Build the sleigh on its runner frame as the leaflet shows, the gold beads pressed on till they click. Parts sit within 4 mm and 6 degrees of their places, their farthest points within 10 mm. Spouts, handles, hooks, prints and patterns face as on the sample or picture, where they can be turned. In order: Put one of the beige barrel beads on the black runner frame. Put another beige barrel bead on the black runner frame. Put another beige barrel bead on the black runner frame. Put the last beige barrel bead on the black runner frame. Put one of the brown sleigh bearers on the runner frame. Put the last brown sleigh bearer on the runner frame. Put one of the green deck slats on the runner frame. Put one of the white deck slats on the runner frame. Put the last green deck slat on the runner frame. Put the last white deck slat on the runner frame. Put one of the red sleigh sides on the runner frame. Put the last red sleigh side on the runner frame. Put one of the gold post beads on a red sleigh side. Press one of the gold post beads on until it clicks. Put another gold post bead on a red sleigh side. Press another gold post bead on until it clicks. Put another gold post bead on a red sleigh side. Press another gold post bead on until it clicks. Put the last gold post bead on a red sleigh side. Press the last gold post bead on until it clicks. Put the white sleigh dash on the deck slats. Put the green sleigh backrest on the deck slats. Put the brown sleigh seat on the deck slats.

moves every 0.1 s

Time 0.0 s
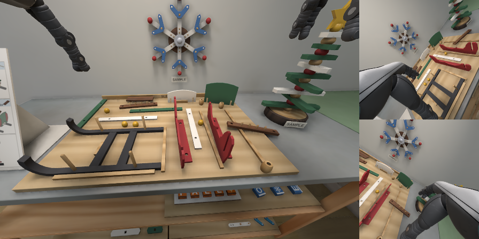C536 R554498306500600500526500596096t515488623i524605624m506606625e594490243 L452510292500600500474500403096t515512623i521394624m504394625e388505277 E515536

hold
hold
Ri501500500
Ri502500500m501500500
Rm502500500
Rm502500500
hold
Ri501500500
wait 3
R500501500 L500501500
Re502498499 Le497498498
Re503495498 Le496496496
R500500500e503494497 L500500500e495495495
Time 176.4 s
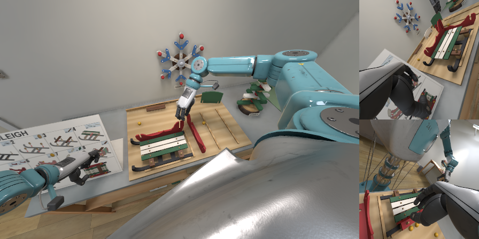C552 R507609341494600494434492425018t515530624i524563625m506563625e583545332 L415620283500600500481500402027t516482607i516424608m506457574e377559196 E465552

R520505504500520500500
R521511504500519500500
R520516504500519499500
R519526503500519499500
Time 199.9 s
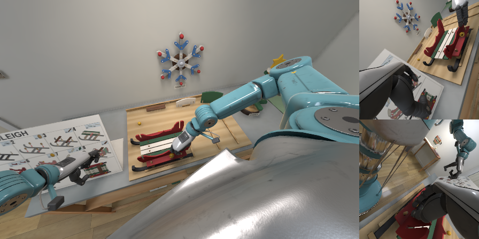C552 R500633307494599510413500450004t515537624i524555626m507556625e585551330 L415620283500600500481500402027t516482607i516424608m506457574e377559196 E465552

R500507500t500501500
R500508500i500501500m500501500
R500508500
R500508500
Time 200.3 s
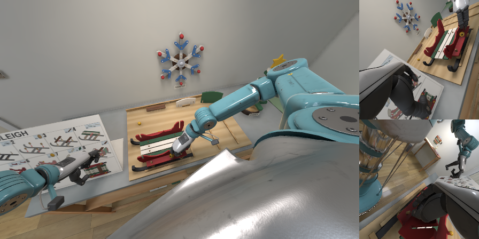C552 R500635307494599510413500450004t515537624i524556625m507556625e584552330 L415620283500600500481500402027t516482607i516424608m506457574e377559196 E465552

R500506500
R500504500
hold
hold
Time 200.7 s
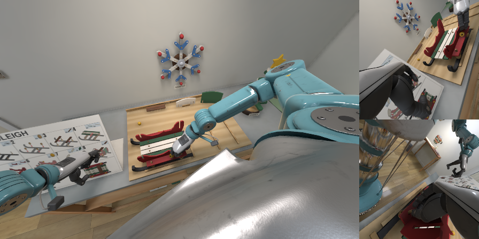C552 R500638307494599511413500450004t515538624i524556625m507556625e583553330 L415620283500600500481500402027t516482607i516424608m506457574e377559196 E465552

R500501500
R500503500
R500504500
hold
R500503500
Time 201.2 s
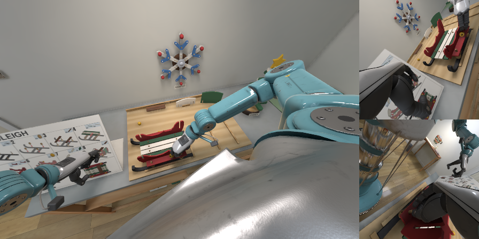C552 R500638307494599511413500450004t514538624i524556625m507556625e583554330 L415620283500600500481500402027t516482607i516424608m506457574e377559196 E465552

hold
hold
Rt502500500m499500501
hold
R500503500t503501500
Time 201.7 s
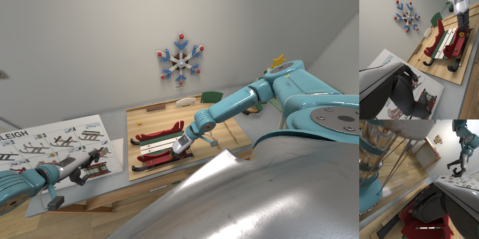C552 R500638307494599511413500450004t513537624i524556625m506556626e583554330 L415620283500600500481500402027t516482607i516424608m506457574e377559196 E465552

R500505500m500499500
R500505500t504501500
R501505500
R501505500t505502500
hold
Rt506502500
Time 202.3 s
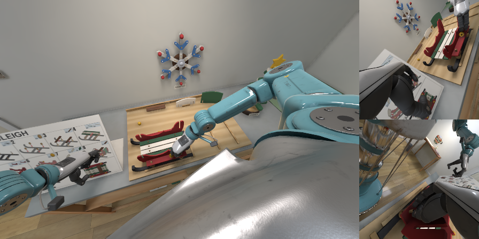C552 R500639308494599511413500450004t513537624i524556625m506556626e582554330 L415620283500600500481500402027t516482607i516424608m506457574e377559196 E465552

hold
R501503500t507502500
R501492500t507503500
R501481500t508499500i500503500m500503499
R500477500t506495500i500506500m501507499
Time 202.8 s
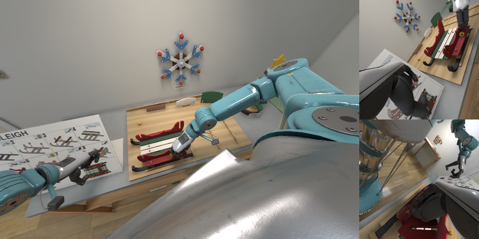C552 R500635307494599511413500450003t519538624i524556625m506556625e584552330 L415620283500600500481500402027t516482607i516424608m506457574e377559195 E465552

R500480500t498494500m500506500
R500484499t495496500
R500488500t495498500
R500493500
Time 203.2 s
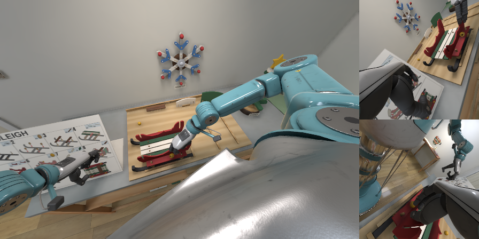C552 R500628307494599511413500450015t516532624i524562625m506562625e586549329 L415620283500600500481500402027t516482607i516424608m506457574e377559196 E465552

hold
hold
hold
R500488500
R500476500
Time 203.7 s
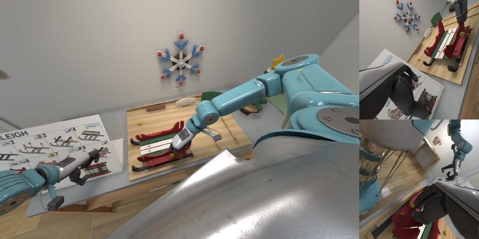C552 R500626307494599510413500450015t515532624i524562625m506562625e587548329 L415620283500600500481500402027t516482607i516424608m506457574e377559196 E465552

R500471500
R500474500
R500484500
R500494500
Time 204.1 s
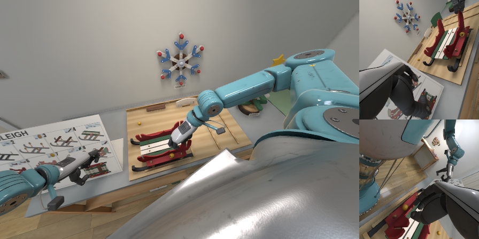C552 R500616307494599511413500450015t515532624i524562625m506562625e590544328 L415620283500600500481500402027t516482607i516424608m506457574e377559196 E465552

hold
hold
hold
Rt500495501i500506502m500497498
Rt499482502i498521503m499486485
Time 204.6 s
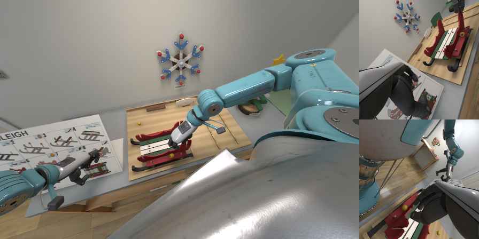C552 R500615307494599511413500450019t515529625i524566626m506560623e590544328 L415620283500600500481500402027t516482607i516424608m506457574e377559196 E465552

Rt500467501i497534501m499480467
Rt500463498i493534497m500489460
Rt500473496i494523495m501498469
Rt500486497i495510497m501500484
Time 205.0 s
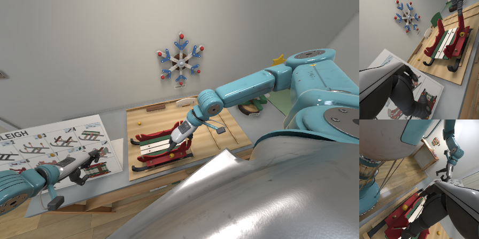C552 R500615307494599511413500450066t515493624i517603625m506544582e590544328 L415620283500600500481500402027t516482607i516424608m506457574e377559196 E465552

Rm501499493
hold
Rt500503501i499497501m500500498
R500497502t500509501i500491501
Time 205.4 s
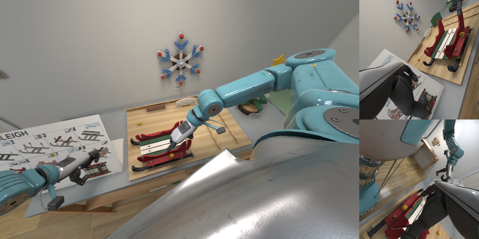C552 R500615307494599511413500450071t515488623i515605624m507543575e590544328 L415620283500600500481500402027t516482607i516424608m506457574e377559196 E465552

R500494505t500514501i500489501
R501493509501501501500t500513500i500488500
R502493512501502501500t500511500i500488500
R502494515501503501500t500512500i500487500
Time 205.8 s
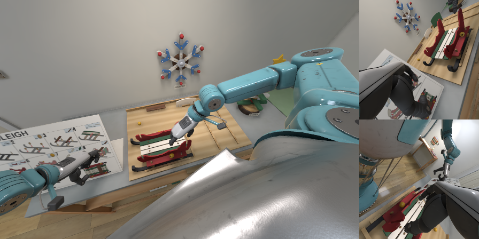C552 R501612311493599511413500451047t515504624i515589625m506543574e592543327 L415620283500600500481500402027t516482607i516424608m506457574e377559196 E465552

R500495516502503500500t500514500i500487500
R497495515503504501500t500512500i500488500
R493495511503506502500t500509500i500495500
R490499501503506501500t500502500i500496500e491498506
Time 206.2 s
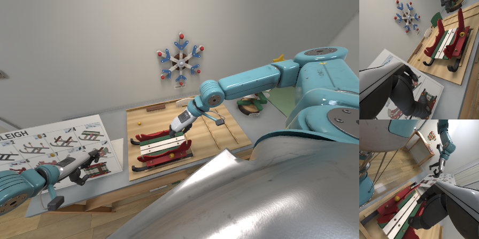C552 R500610317492599515410500457025t515519624i515574625m506543574e592542326 L415620283500600500481500402027t516482607i516424608m506457574e377559196 E465552

R487504490503505501500t500502500e486502509
R487509485503504501500i500496500
R489513484502503501500t501513497i501486497m500500498
R491515485501502501500t500503500i500497500m500501500
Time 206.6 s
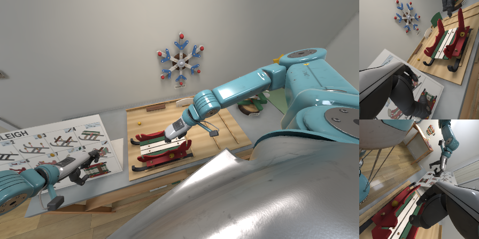C552 R494614311493598520407500463013t515526623i516565624m506543573e586545330 L415620283500600500481500402027t516482607i516424608m506457574e377559196 E465552

R492516486501502501500t500499501i500504501m500500501
R493518488t500495501
R494519490
R496520492500501500500
